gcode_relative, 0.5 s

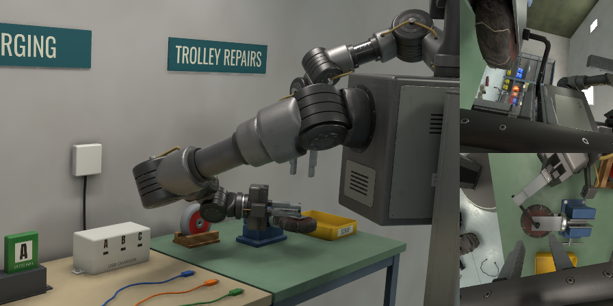R 488 106 1072, 0 0 -100, 71 71 0, 40. L 425 142 983, -36 -93 0, 0 1 100, 6. Base. Camera -1016 755 1352, 95 -28 -15, -28 -96 6

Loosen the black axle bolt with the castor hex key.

T2 G91 G1 X-6.9 Y-21.7 Z-0.3 A0.4 B0.1 C17.0 S0.2
